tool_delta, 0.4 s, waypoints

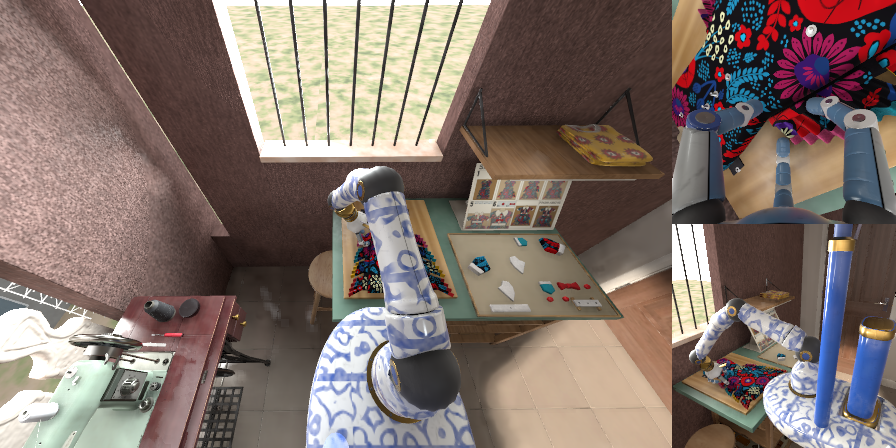R 138 778 559, 52 85 3, -82 51 -26, 58, tips 0 -36 146, 33 18 147, -33 17 146. Base. Head 0 52. Camera 829, 0 78 62, 100 0 0

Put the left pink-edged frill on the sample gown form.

R500501500500500500511t500493501i504503500m496504500 B500500500 E501500
